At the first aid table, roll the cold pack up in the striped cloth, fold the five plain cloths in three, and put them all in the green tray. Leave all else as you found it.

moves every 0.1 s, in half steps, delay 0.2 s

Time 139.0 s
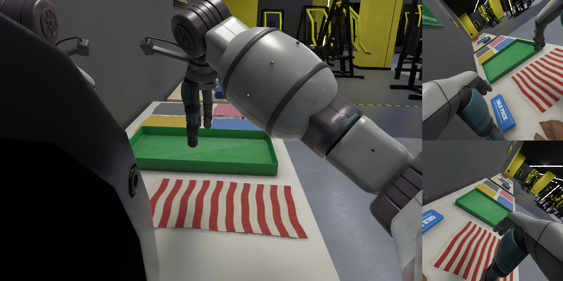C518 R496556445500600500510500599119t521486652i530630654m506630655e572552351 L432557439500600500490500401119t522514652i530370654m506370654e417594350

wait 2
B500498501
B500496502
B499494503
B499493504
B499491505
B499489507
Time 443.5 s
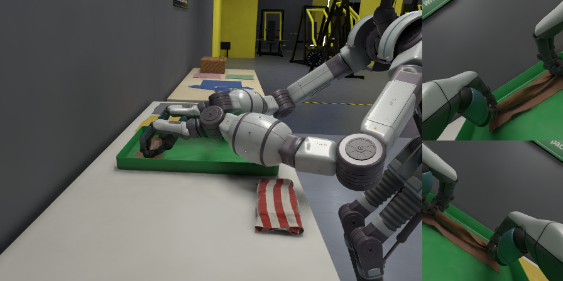C518 R458606589446584501416446501000t521553651i530565654m506566653e586592673 L453607538446584506583555491000t521450652i530432654m506435653e598582465

R506494499t501480503i500512501m500515502 L508494500t500517502i500485501m500485502
R506496501i500514501m500512501 L506494499t500516502i500486501m500488501
R506496499 L506496499t500508501i500494500
R508496500t500497500 L506496499
R506496499 L508496500
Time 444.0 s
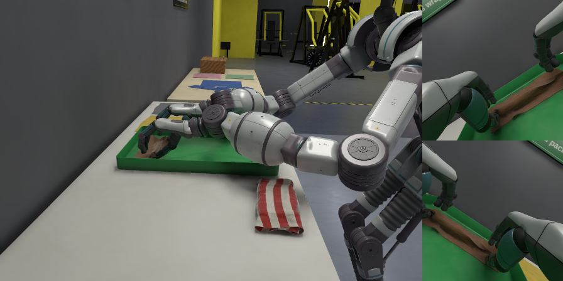C518 R460605588446584501416446501028t521534654i530581655m506583655e587592674 L455606538446584506583555491029t521467653i530417655m506417654e599581463

R504496501
hold
R500500500
hold
hold
hold
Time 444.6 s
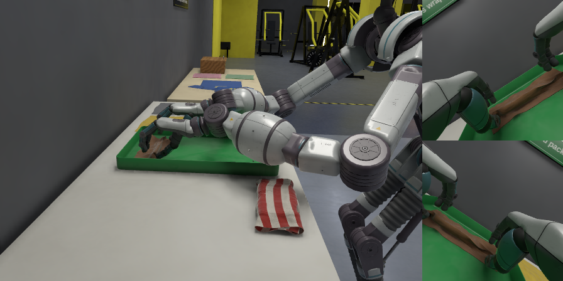C518 R461604588446584501416446501030t522533653i530583655m506583655e587592674 L456605538446584506583555491030t521468653i530417654m506417654e599581463

R502494500500500498500 L502494498500500498500
R504488499499500496500e491488504 L506488499499500494500
R504480501500500492500 L508480500498500489500
R504478501501502488500 L510476500497500487500e483462486
R502470500500500484500 L506470499498500483500
R498468500500500482500 L500468498498500481500
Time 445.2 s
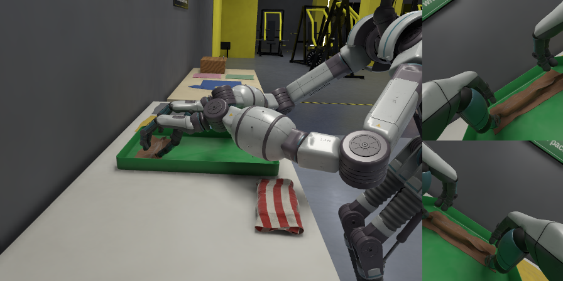C518 R462601589450587501413450501030t522533653i530583655m506583655e585589675 L457602538451587505587549491030t521468653i530417654m506417654e597577461

R496470501501500480500 L496468501499500479500
R494470501501500480500 L493470503499500479500
R491470502499500479500 L493470503499500479500
R489470502499500479500 L491470502499500479500
R485472501501500480500 L487472501499500479500
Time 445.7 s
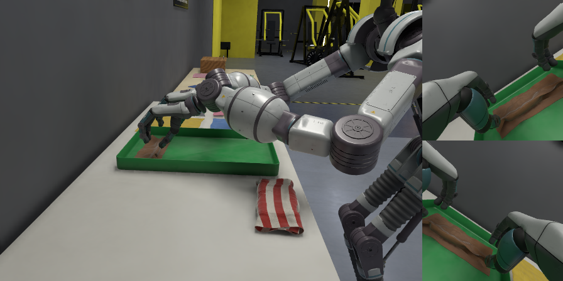C518 R461593589466594501406466502030t522533653i530583655m506583655e578582672 L457594538467594503594534490030t521468653i530417654m506417654e589567461

R483472502501500480500 L483474502498500481500
R483478502500500482500 L481478502498500483500
R483482502499500485500 L483482504497500485500
R485486503500500490500 L485488503499500487500
R489490502500500492500 L489490502500500492500
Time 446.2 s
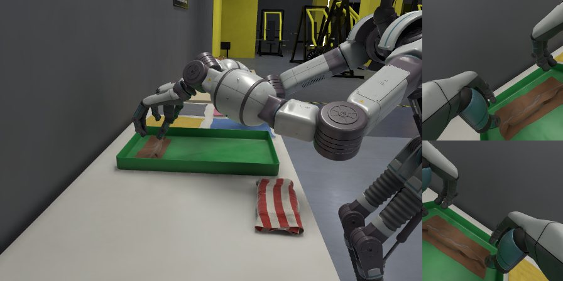C518 R458587589483599500401483502030t522533653i530583655m506583655e572573667 L454588539483599502598517490030t521468653i530417654m506417654e580561467

L494494501
R498498500
Re497494503 L500500500
hold
hold
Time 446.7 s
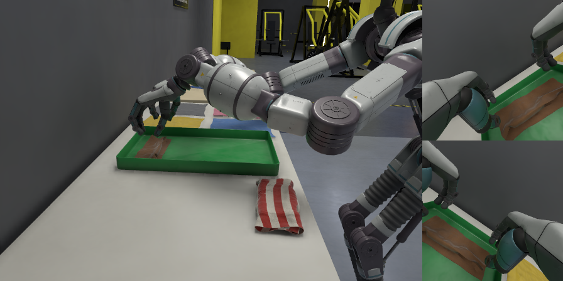C518 R457586589486599500401486502030t522533653i530583655m506583655e570570666 L452587539486599502598514490030t521468653i530417654m506417654e578559469

hold
hold
R501496513t500497500i500503500m500502500 L501498513t500503500i500497500m500497500
R503494530500500498500t500494500i500506500m500506500 L504494528498500498500t500506500i500493500m500493500
R507490549t500491500i500509500m500509500 L505488548t500510500i500490500m500490500e479492522
R508486563500500498500t500489500i500510500m500511500 L506484563499500496500t500511500i500489500m500489500
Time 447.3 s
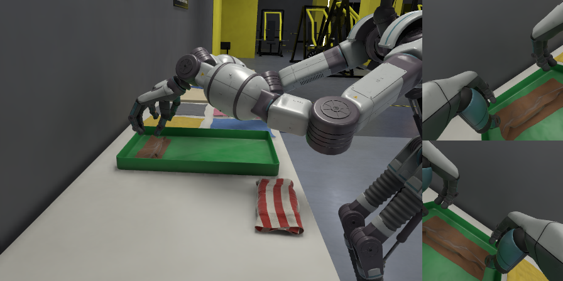C518 R457585592486599500401486502035t521530653i530586655m506586655e570570668 L453587541486599501599514490036t521470653i530414654m506414654e577559470

R508484580501500496500t500489500i500511500m500511500 L509484578t500511500i500489500m500489500
R509482588499500496500t500490500i500509500m500509500 L509484586499500496500t500509500i500492500m500492500
R510486592499500494500t500494500e520492566 L510486591499500496500t500505500
R509488594e520490566 L510486591499500496500
R507490594501500496500e521490562 L510490591499500496500
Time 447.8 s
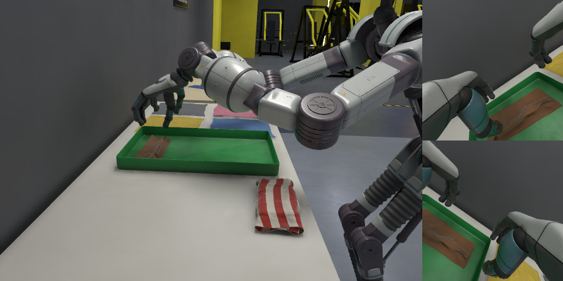C518 R460582612489599500401489502065t521516653i530600655m505601655e575570682 L455583561490599501599510490065t521485653i530399654m505399654e569559481

R510494592499500494500e524494557 L508494590499500496500
R508494592e524494555 L506496592501500496500
R508498592501500496500e524494555 L508498592501500496500
R508504592501500494500e525494553 L508502592499500496500
R505502594 L508502590499500496500
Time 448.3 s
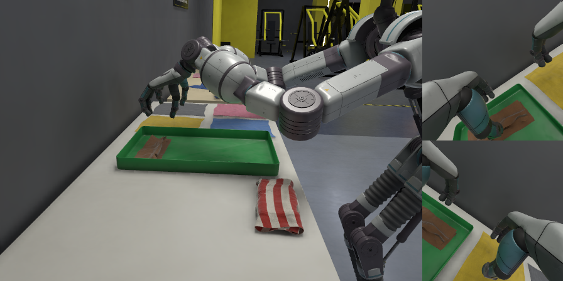C518 R462580633492600500400492501066t521515653i530601655m505601655e581568697 L457581582493600501599507490066t521485653i530399654m505399654e562558497

R505502594499500496500 L506502592499500496500e476490568
R507506594499500496500 L506508590499500496500e478492571
R505508594499500496500 L506506592501500496500e481492574
R504512591501500494500 L506510592501500496500e483496574
R501510584 L504508583
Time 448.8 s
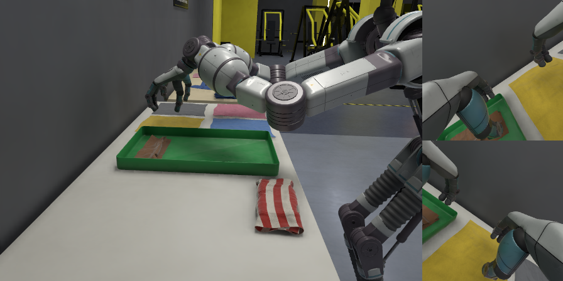C518 R464581657496600500400496501066t521515653i530601655m505601655e588566710 L460582606497600500599503490066t521485653i530399654m505399654e556557516

R504512573501500496500 L502512570498500498500
R502508554 L502508554
R502504537 L502506537500500498500
R500504518 L500504518
hold
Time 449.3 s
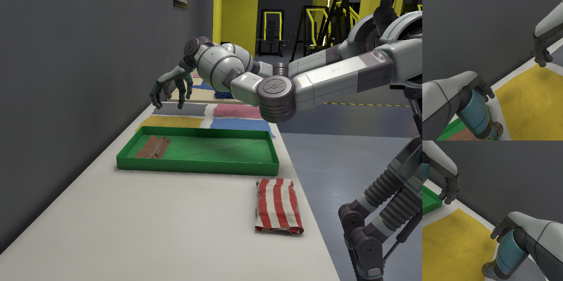C518 R465584677499600500400499501066t521515653i530601655m505601655e593565716 L461585625500600499600500490066t521485653i530399654m505399654e553556530

R500500498500500498500
R500500498
hold
hold
hold
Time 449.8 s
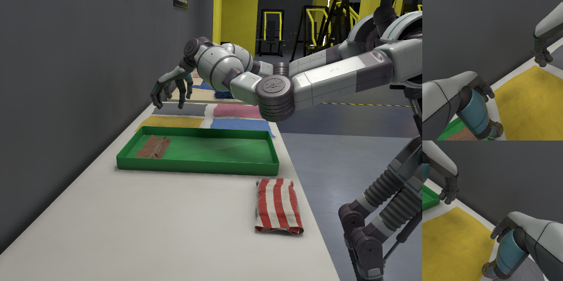C518 R465584678500600501400500501066t521515653i530601655m505601655e593565716 L461585625500600500600500490066t521485653i530399654m505399654e553556531

R491504502t500499500i500501500m500501500 L491504502t500501500i500499500m500499500
R481510504500502500500 L480510506500502500500
R468518505 L469518509
R462526506500502500500 L460526511
R457532509500502500500 L454532512500502500500
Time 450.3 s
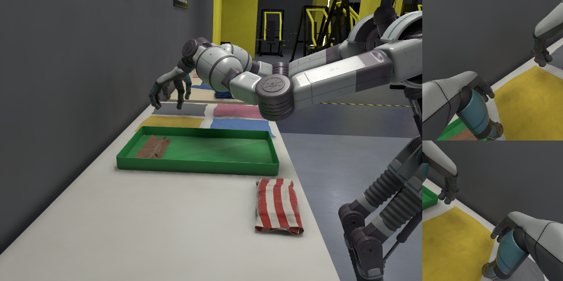C518 R461586678500600500400500502067t521514653i530602655m505602655e591565714 L456587627501600500599499489067t521486653i530398654m505398654e553555534

R455538508500504500500 L454538512
R459542507 L460542511e499494533
R468546505500504502500 L469546509500502500500
R478546505 L476546505
R485548503500504500500 L485548505
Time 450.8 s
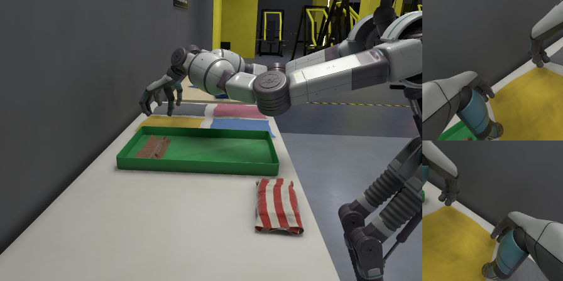C518 R452596680501600500400501505068t521514653i530602655m505602655e586565707 L447596629501600499599498488067t521486653i530398654m505398654e552554544

R491544502e502508492 L491546502
R498542500 L498542502502502502500
R500532502 L500532500
R502524500 L502524500
R500510500 L500512500
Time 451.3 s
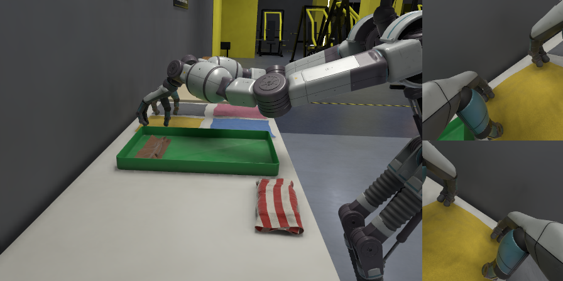C518 R450607681501600500400501506068t521514653i530602655m505602655e586568704 L445608630501600500599499486067t521486653i530398654m505398654e554557546

hold
hold
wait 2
R500506500 L500506500
R500510500 L500512500
R500512500 L500514500
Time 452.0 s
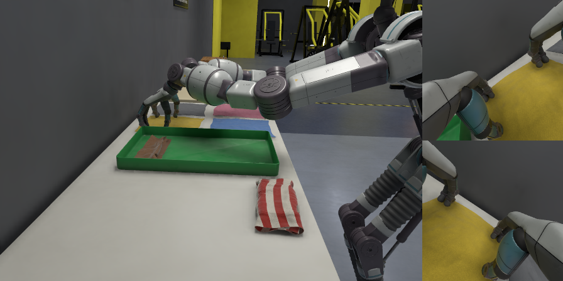C518 R450608681501600500400501506068t521514653i530602655m505602655e586569704 L445609630501600500599499486067t521486653i530398654m505398654e554558547

R500510500 L500510500
R500512500 L500510500
L500510500
hold
Rt500499500 Lt501501500m501500501
